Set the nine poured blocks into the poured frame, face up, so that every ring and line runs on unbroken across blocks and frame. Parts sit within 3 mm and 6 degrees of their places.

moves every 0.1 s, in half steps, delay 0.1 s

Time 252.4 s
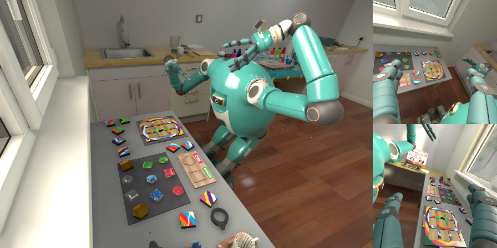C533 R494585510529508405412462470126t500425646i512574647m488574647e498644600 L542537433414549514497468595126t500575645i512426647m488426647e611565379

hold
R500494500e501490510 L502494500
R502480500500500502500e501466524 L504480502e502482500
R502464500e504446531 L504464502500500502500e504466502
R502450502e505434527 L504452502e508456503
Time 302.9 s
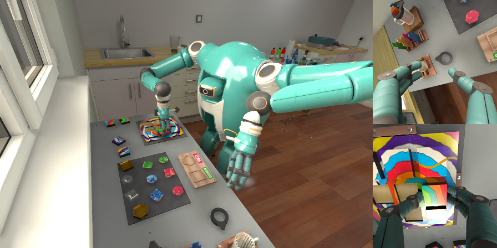C533 R478643454500600500539500408042t500470645i512529646m488529646e447593522 L539608345475588460506543590052t500535645i512466646m488466646e623530361

R502500500
R502502500
R500504500
R500504500
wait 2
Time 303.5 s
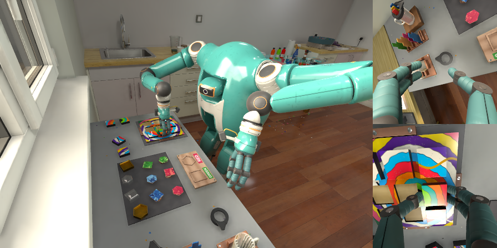C533 R479643454500600500539500408042t500470645i512529646m488529646e447593522 L539608345475588460506543590052t500535645i512466646m488466646e623530361

hold
R500500500500500500500
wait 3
Rt500507499i500494499m500494499
R500502500t500502500i500498500m500498500
Rt500499500i500501500m500501500
R500504502t500498500i500503500m500503500
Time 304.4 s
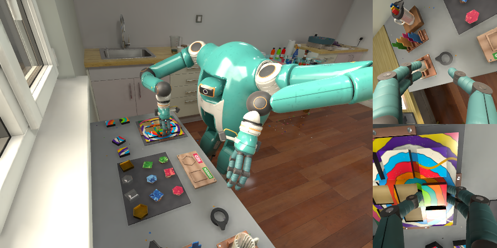C533 R479643454500600500539500408043t500469645i512529646m488529646e447593522 L539607345475588460506543590052t500535645i512466646m488466646e623530361

Rt500497500i500504500m500504500
Ri500504500m500504500
R500502500i500504500m500504500
Rm500504501
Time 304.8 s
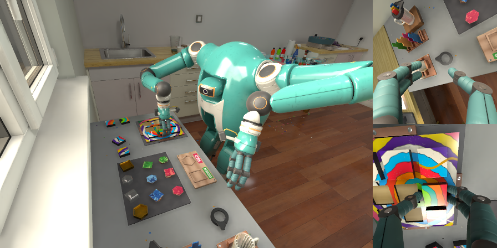C533 R478643454500600499539499408048t500466645i512531646m488531646e447593522 L539607345475588460506543590052t500535645i512466646m488466646e623530361

Ri500504501m500504501
Rm500504501
hold
R500500500
R500496500
R500490498m500503500
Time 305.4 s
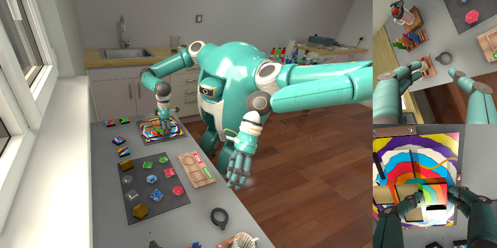C533 R479643454500600500539500408052t500466645i512535647m488535647e447593522 L539608345475588460506543590052t500535645i512466646m488466646e623530361

R500484498t500499500i500500499m500500499
R500486500i500499500m500499500e495486495
R500490500e492482497
Rt500499500e494488497
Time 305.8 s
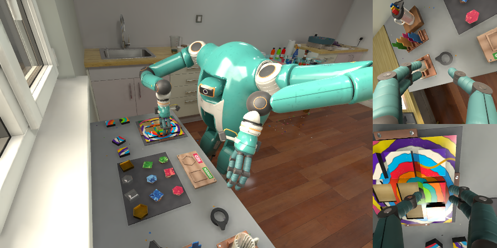C533 R479640454500600500539500408053t500465645i512535646m488536646e446590521 L539607345475588460506543590052t500535645i512466646m488466646e623530361

Rm500499500
R500500500
hold
R496494502498502502500t500497500i500503500m500503500
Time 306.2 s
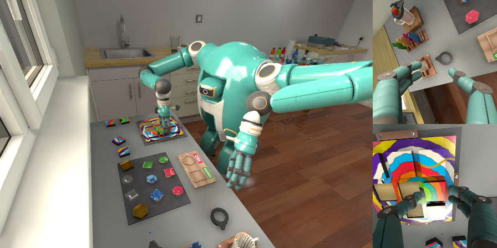C533 R478639454500600500539500408053t500465645i512534647m488535647e446590521 L539607345475588460506543590052t500535645i512466646m488466646e623530361

R477472507491514505500
R458456513485524510500t500497500
R444464518474530517500
R433482520465534522500i500501500
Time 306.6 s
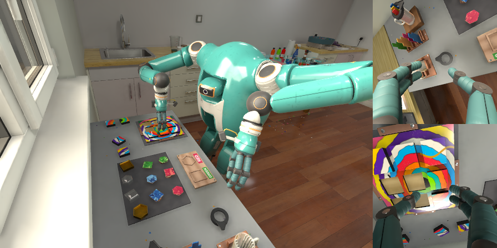C533 R472633456494599491527493404058t500462645i512537647m488537647e444587526 L539607345475588460506543590052t500535645i512466646m488466646e623530361

R429492522463538524500
R425496521465540522500
R415500522472548513500
R406500525480556502500
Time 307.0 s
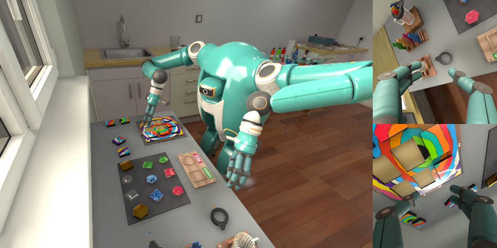C533 R455631460472592471501470405059t500462645i512537647m488538647e446586545 L539607345475588460506543590052t500535645i512466646m488466646e623530361

R400500525483560494500
R400500525485558492500
R402500525487556488500
R403500523492556483500
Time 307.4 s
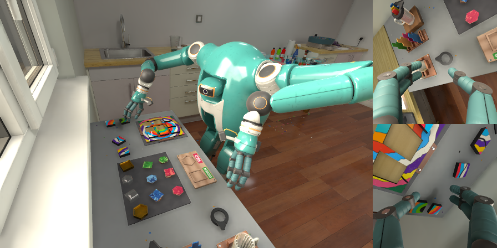C533 R433631465464590474459460418059t500461645i512537647m488538647e449585554 L539607345475588460506543590052t500535645i512466646m488466646e623530361

R411500518501548472500
R422498513510540463500
R426500514517534458500
R432510512517530460500
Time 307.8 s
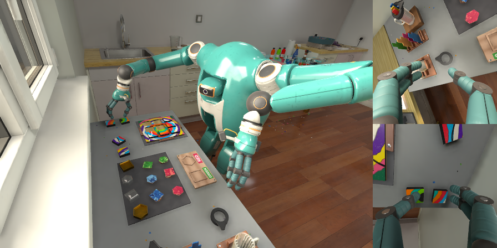C533 R414631469479597488425477438059t500461645i512537647m488538647e447584550 L539607345475588460506543590052t500535645i512466646m488466646e623530361

R442526511514528467500
R454534511510524479500
R473524507505514491500
hold
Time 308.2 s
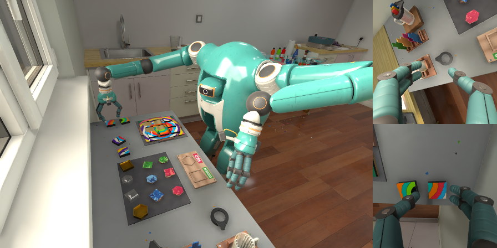C533 R403637472500600500412500453059t500461645i512537647m488538647e443583535 L539608345476588460506543590052t500535645i512466646m488466646e623531361

hold
hold
R496510504
R494520503
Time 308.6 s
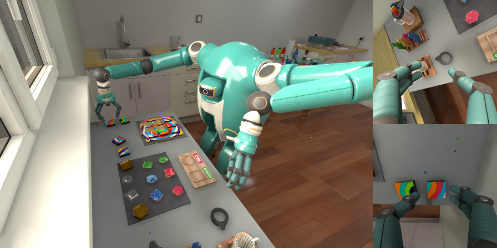C533 R402637472500600500412500453059t500461645i512537647m488538647e443583534 L539607345475588460506543590052t500535645i512466646m488466646e623530361

R494524503
R496524504500500502500
R498524504
R498522502t500504500i500496500m500496500
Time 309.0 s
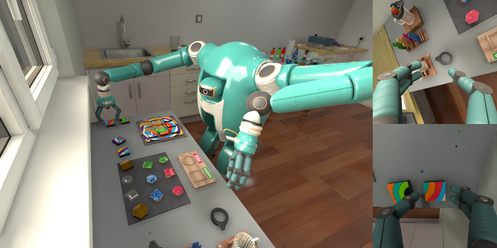C533 R401642473499600500412499453059t500461645i512537647m488538647e444584534 L539607345475588460506543590052t500535645i512466646m488466646e623530361

R498516500t500512500i500489500m500488500
R500510498t500504500i500497500m500497500
Rt500502500i500498500m500498500
Rt500501500i500498500m500499500
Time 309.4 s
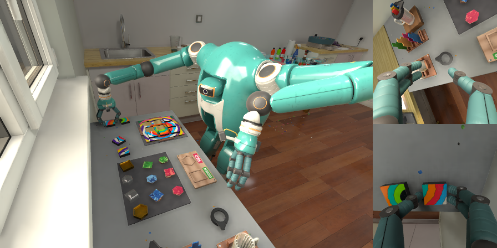C533 R401645473499600500412499453046t500468646i512531647m488531647e444586534 L539607345475588460506543590052t500535645i512466646m488466646e623530361

Rt500506499i500495499m500495499
Rt500511498i500492499m500491499
Rt500501500i500499500m500498500
Rt500504499i500496499m500497499
R500496500t500508498i500493498m500494498
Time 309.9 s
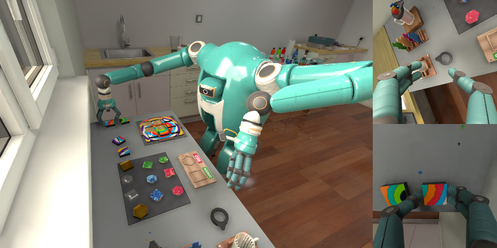C533 R401646473499600500412499453044t500469646i512530647m488530647e444586534 L539607345475588460506543590052t500535645i512466646m488466646e623530361

R504472500500500502500t500512497i500491498m500492498
R512448499497500508500
R531444496490502521500m500492499
R555456492484502530500
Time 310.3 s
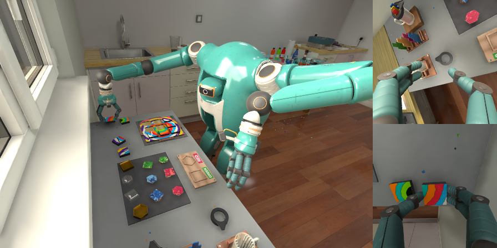C533 R403638472494600498412494453042t500470645i512529646m488529646e444584537 L539607345475588460506543590052t500535645i512466646m488466646e623530361

R578468489480504532500
R594478485478504530500
R607490480484502514500
R611496479492502497500e508516501
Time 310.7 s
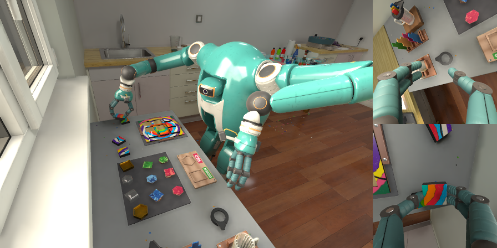C533 R421631469472595483415467459042t500470645i512529646m488529647e448586552 L539607345475588460506543590052t500535645i512466646m488466646e623530361

R611500477499504488500e501518478
R609502477504504482500
R599508479515502472500
R583514481524502467500e484494434
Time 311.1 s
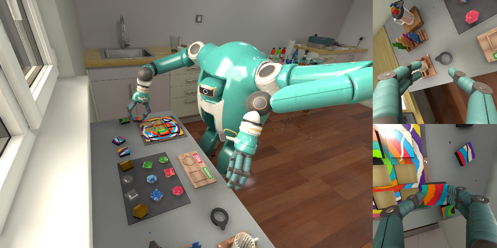C533 R448632465484598487410480461042t500470645i512529646m488529647e449592544 L539608345476588460506543590052t500535645i512466646m488466646e623531361

R564530483522502470500e480478445
R546542487516502480500e490492463
R527532495509502489500e499506478
hold
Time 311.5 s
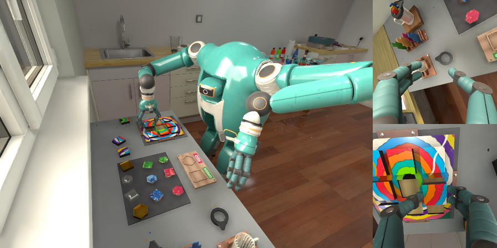C533 R459639462499600500408499461042t500470645i512529646m488529647e446590536 L539608345476588460506543590052t500535645i512466646m488466646e623531361

R500500500
hold
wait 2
R500502500
R498506498
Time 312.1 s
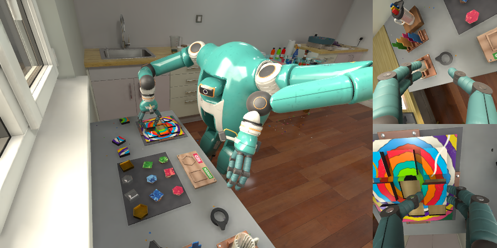C533 R459639462500600500408500461042t500470645i512529646m488529647e446590535 L539607345475588460506543590052t500535645i512466646m488466646e623530361

R496508496
R498508496
R500508498
R500508500
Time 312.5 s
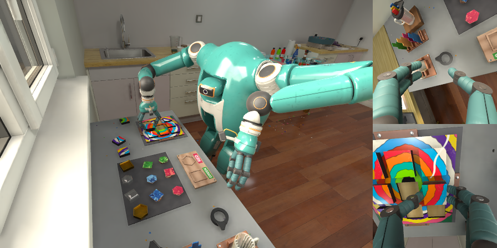C533 R459641462500600500408500461042t500470645i512529646m488529647e446591535 L539607345475588460506543590052t500535645i512466646m488466646e623530361

R498508500
R498508500
R500508500
R502506500
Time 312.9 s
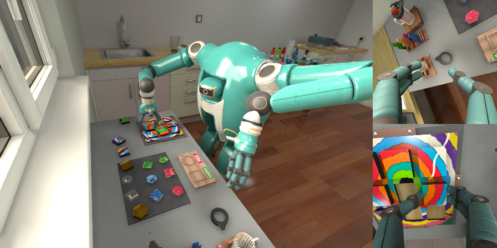C533 R459643462500600500408500461042t500470645i512529646m488529647e447592535 L539607345475588460506543590052t500535645i512466646m488466646e623530361

R500504500
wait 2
Rt500508498i500494499m500494499
Rt500503500i500498500m500498500
Rt500499500i500501500m500501500
Rt500498500i500502500m500502500
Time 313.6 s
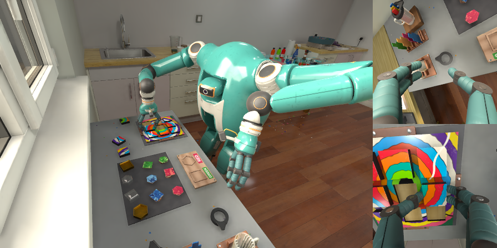C533 R459643461500600500408500461044t500469646i512530646m488530647e447592535 L539608345475588460506543590052t500535645i512466646m488466646e623530361

Rt500497500i500504500m500504500
Rt500497500i500504500m500504500
Ri500504500m500504500
Ri500504500m500504500
R500498502t500497499i500506500m500506500
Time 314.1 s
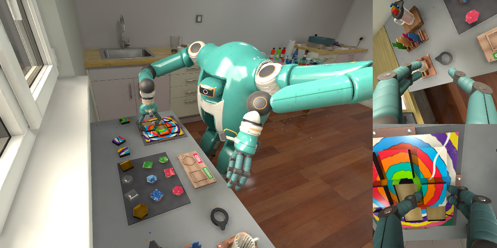C533 R459643461500600500408500461050t500466646i512533646m488533646e447592535 L539607345475588460506543590052t500535645i512466646m488466646e623530361

R496474504498498502500t500496500i500508501m500508501
R485448508493498507500t500496500i500505500m500505500
R461446520486496516500i500501500m500501500
R436460535481492524500i500499500
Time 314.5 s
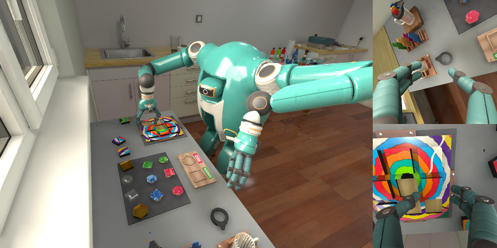C533 R456636463496600496409494460060t500462645i512539646m488539647e446589537 L539607345475588460506543590052t500535645i512466646m488466646e623530361

R412478548490488521500
R397490552501488510500
R393500550508488497500
R400508547514488485500
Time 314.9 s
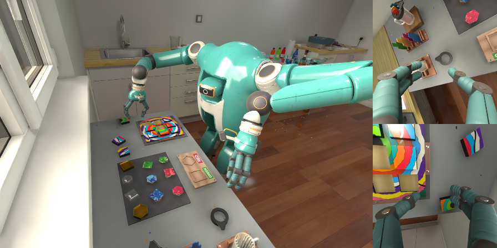C533 R436631473485598490414482453060t500461645i512538647m488538646e446581552 L539607345475588460506543590052t500535645i512466646m488466646e623530361

R419522537514490480500
R443534526512494479500
R472524513508496487500
R494508503
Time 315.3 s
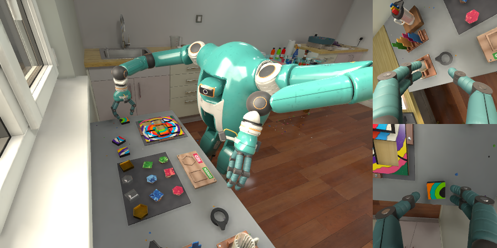C533 R420637480500600500415500447060t500461645i512538647m488538646e446578552 L539608345476588460506543590052t500535645i512466646m488466646e623530361

hold
hold
R496510502
R494520503502502502500
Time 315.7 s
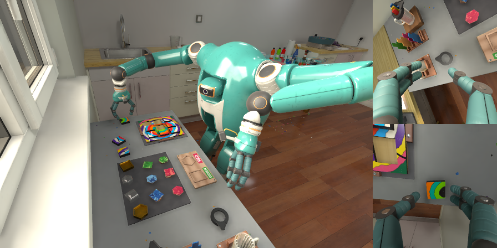C533 R420638481500600500416500446060t500461645i512538647m488538646e445579551 L539607345475588460506543590052t500535645i512466646m488466646e623530361

R495524505
R495524505500502500500
R498522502
R500520500t500504500i500496500m500496500
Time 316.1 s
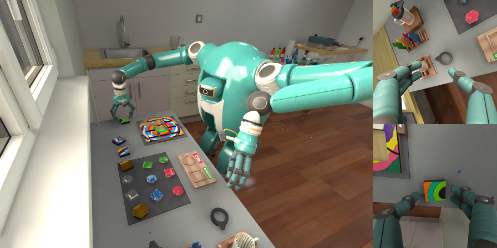C533 R419643482500600501415500447060t500461645i512538647m488538646e446581551 L539607345475588460506543590052t500535645i512466646m488466646e623530361

R500516500t500512500i500488500m500488500
R500512500t500505500i500496500m500496500
Rt500504500i500497500m500497500
Rt500507498i500494499m500494499
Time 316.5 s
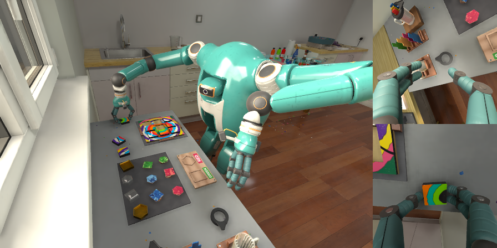C533 R419646481500600500415500447046t500468646i512531647m488531647e446582551 L539607345475588460506543590052t500535645i512466646m488466646e623530361

Rt500512497i500490498m500490498
hold
Rt500511498
hold
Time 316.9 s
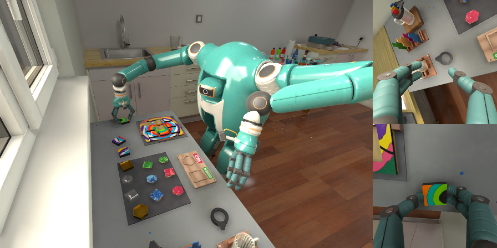C533 R419646481500600500415500447042t500470645i512530646m488530646e446582551 L539607345475588460506543590052t500535645i512466646m488466646e623530361

R500496500
R502474500500494504500
R508450499497486508500
R525446495494478515500
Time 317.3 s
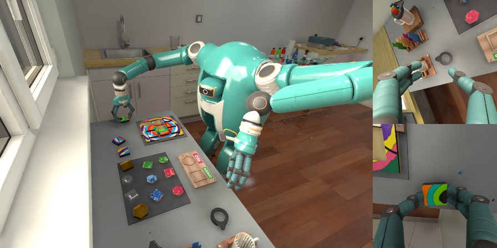C533 R419640481497600499418497443042t500471645i512530646m488530646e446580552 L539607345475588460506543590052t500535645i512466646m488466646e623530361

R544454489491468525500e506470537
R560468487489460529500
R568478484491452529500
R577488481497444522500
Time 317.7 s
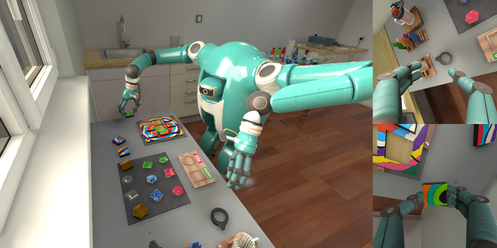C533 R429633479480598490436479426042t500471645i512530646m488530646e447575559 L539607345475588460506543590052t500535645i512466646m488466646e623530361

R581494479507440513500
R581498477511438505500
R581498477514436500500
R579500477517438492500
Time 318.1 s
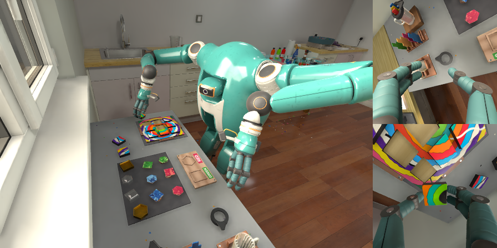C533 R449631474479596484485480403042t500471645i512530646m488530646e447576557 L539608345476588460506543590052t500535645i512466646m488466646e623530361

R577504477522442486500
R573508476522446482500
R569516478522452480500
R556532482518460484500
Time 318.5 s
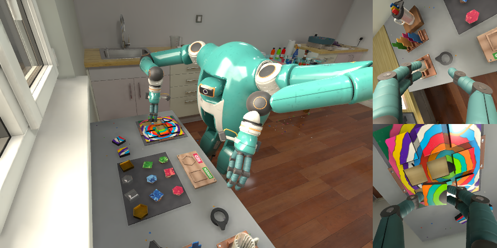C533 R466633469495600495525496403042t500471645i512530646m488530646e443579543 L539607345476588460506543590052t500535645i512466646m488466646e623530361

R544542487511468491500
R523530495504482496500
R506510499
R500500500500500498500
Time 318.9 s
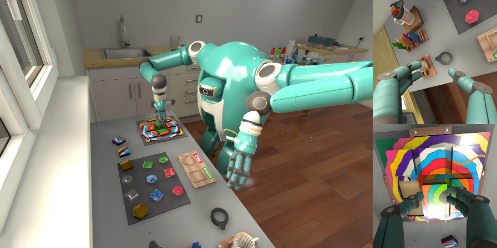C533 R472639468500600499539500408042t500471645i512530646m488530646e444583537 L539607345475588460506543590052t500535645i512466646m488466646e623531361

hold
hold
hold
R500504504492500497500
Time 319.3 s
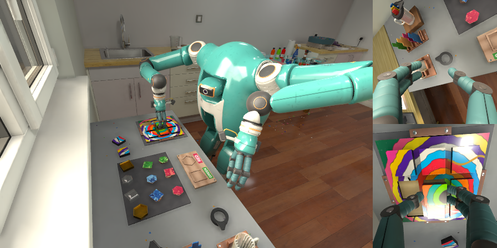C533 R472639468500600499539499408042t500471645i512530646m488530646e444583537 L539607345475588460506543590052t500535645i512466646m488466646e623530361

R499508506485500494500
R499508506487502494500
R500506504492500497500
R500508500496500500500
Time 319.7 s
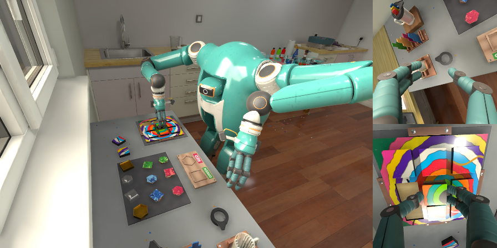C533 R472640468504600491539490408042t500471645i512530646m488530646e445584544 L539607345475588460506543590052t500535645i512466646m488466646e623530361

R500508500
R500506502
R500506502
hold
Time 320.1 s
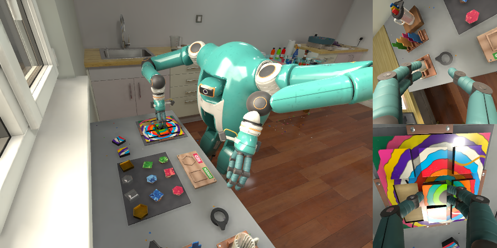C533 R472642469504599490539489408042t500471645i512530646m488530646e446584545 L539607345475588460506543590052t500535645i512466646m488466646e623530361

R500502500
hold
R500502502
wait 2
Rt500505499i500495500m500495500
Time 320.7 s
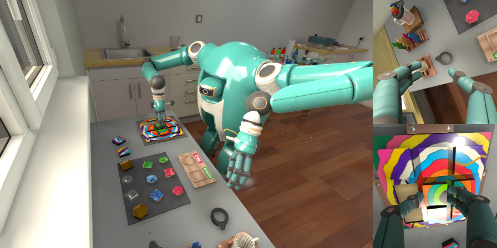C533 R472642469504599490539489408042t500471645i512530646m488530646e446584545 L539608345475588460506543590052t500535645i512466646m488466646e623530361

Rt500499500i500499500m500499500
Rt500498500i500501500m500501500
Rt500497500i500502500m500502500
hold
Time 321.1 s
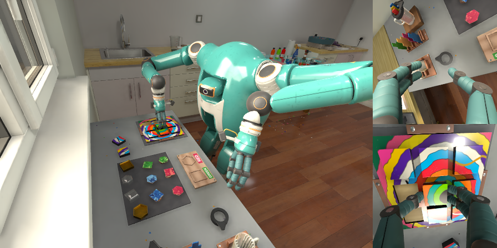C533 R472642469504599490539489408045t500470645i512532647m488532647e446585545 L539608345475588460506543590052t500535645i512466646m488466646e623530361

hold
R496486498498498500500t500493500i500506499m500506499
R493460493498496502500i500507499m500507499
R480448484495492509500i500505500m500505500
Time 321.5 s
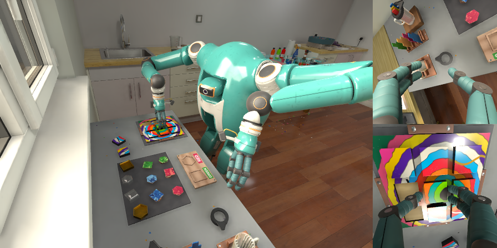C533 R472640468504599490540489409052t500466645i512535647m488535646e446584546 L539607345475588460506543590052t500535645i512466646m488466646e623530361

R459458469490486521500t500497500i500501500m500501500
R444474459487482529500
R435484452484480534500i500499500
R426494447488474531500
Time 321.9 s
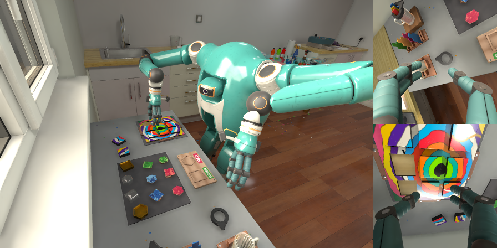C533 R462632461489597481551489415059t500462645i512538646m488538646e443579543 L539607345475588460506543590052t500535645i512466646m488466646e623530361

R416498440497468522500
R413498435507468511500
R413498433514468504500
R419500438519472494500
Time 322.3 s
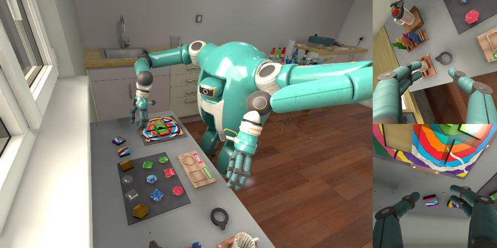C533 R441631445481596478573499431059t500461645i512538646m488538646e441576532 L539607345476588460506543590052t500535645i512466646m488466646e623530361

R431504450526478483500
R444512459529482477500
R454526464525484479500
R465532474516488486500
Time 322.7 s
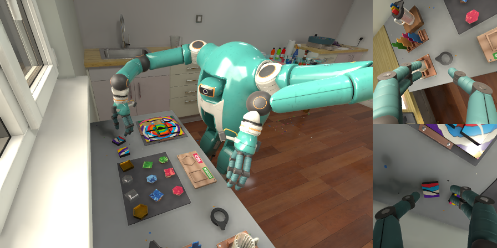C533 R428635436498600497582500443059t500461645i512538646m488538646e442574512 L539607345476588460506543590052t500535645i512466646m488466646e623531361

R481520488
R494504499502500500500
hold
hold
